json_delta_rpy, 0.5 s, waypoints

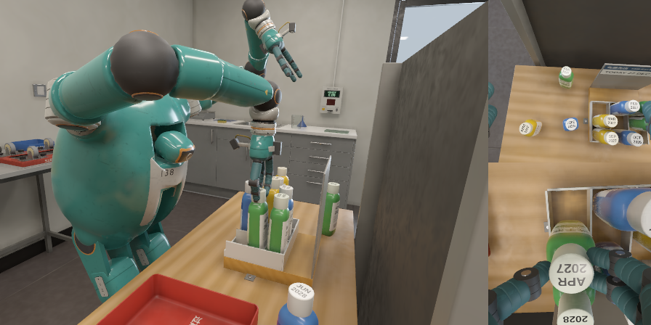R 441 -78 210, 0 0 -100, 0 100 0, 27, tips 0 -22 145, 12 23 146, -12 21 146. L 447 196 517, 59 0 -81, -1 -100 -1, 126, tips 0 75 145, 12 -74 147, -12 -74 147. Base. Camera 610 -700 441, -31 92 -23, 94 33 5

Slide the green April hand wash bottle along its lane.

{"right": {"position": {"x": -42.0, "y": 0.6, "z": -3.2}, "rotation": {"roll": 0.5, "pitch": 0.0, "yaw": 0.0}, "grip": 0.10, "thumb": {"thumb_x": 0.0, "thumb_y": 16.0, "thumb_z": -5.0}, "index": {"index_x": 0.0, "index_y": -15.0, "index_z": -4.1}, "middle": {"middle_x": 0.0, "middle_y": -10.7, "middle_z": -3.0}}, "left": {"position": {"x": -0.6, "y": -0.1, "z": 0.0}}, "base": {"forward": -0.2, "left": -0.1, "turn_left": 0.0}}
